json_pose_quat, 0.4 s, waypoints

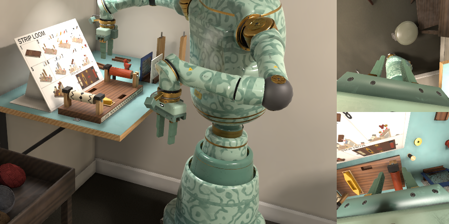R 387 -419 148, 0 0 -100, -70 -71 0, 49. L 431 325 124, 0 0 -100, 26 -97 0, 43. Base. Camera 957 1424 741, -40 -82 -40, -91 40 7
{"right": {"position": [0.387, -0.419, 0.148], "rotation": [0.000, 0.925, -0.380, 0.001], "gripper": 0.049}, "left": {"position": [0.431, 0.325, 0.124], "rotation": [0.002, 0.992, 0.129, 0.001], "gripper": 0.043}, "base": [0.000, 0.000, 0.000]}

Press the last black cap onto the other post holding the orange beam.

{"right": {"position": [0.387, -0.420, 0.148]}, "left": {"position": [0.431, 0.325, 0.125]}, "base": [0.000, 0.006, -0.012]}
